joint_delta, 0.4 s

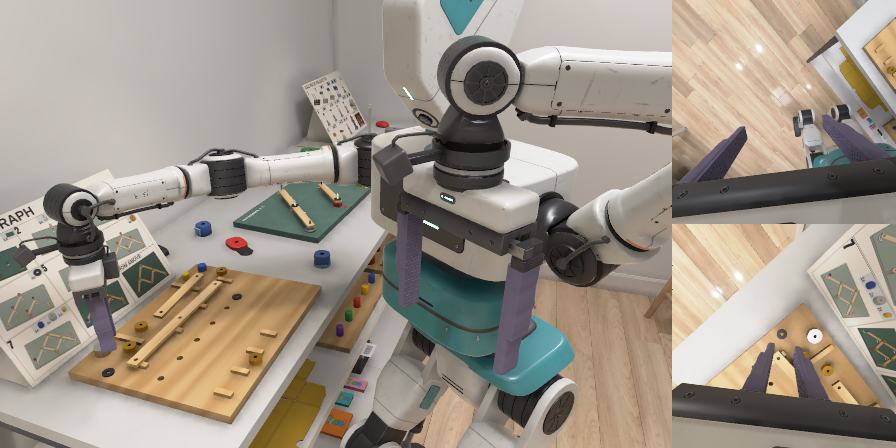R joints 89 26 -78 46 -99 99 32, 621 -280 870, -2 0 -100, -22 -98 0, 32. L joints -9 138 37 105 -38 94 -143, 350 269 1107, 0 0 -100, 0 -100 0, 128. Torso joints 270. Base. Camera 706 571 1442, -51 -74 -43, -82 57 -2

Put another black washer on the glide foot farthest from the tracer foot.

R491474494459491474484500 L500500500499500500500500 B500500500
